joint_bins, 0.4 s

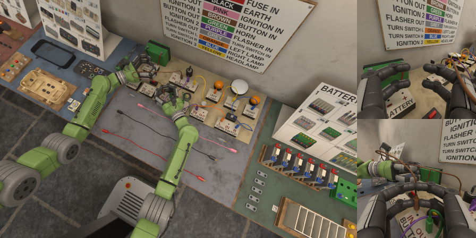R joints -5 7 32 45 108 -57 9, 683 47 93, 59 81 -4, 81 -59 0, 0, tips 19 -7 131, 18 4 131, -18 11 130, -18 -11 130. L joints 9 20 14 55 100 -50 15, 769 136 110, 83 -56 -6, -56 -83 0, 23, tips 19 19 131, 18 -19 131, -18 -19 131, -18 19 131. Torso joints 720. Base. Camera 361 -210 790, 29 16 -94, 46 -89 -1

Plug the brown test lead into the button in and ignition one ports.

128 130 126 126 130 128 126 0 128 128 128 128 128 128 128 128 128 128 128 128 128 128 128 128 128 128 128 46 128 128 128 128 128 128 128 128 128 128 128 128 128 128 128 128
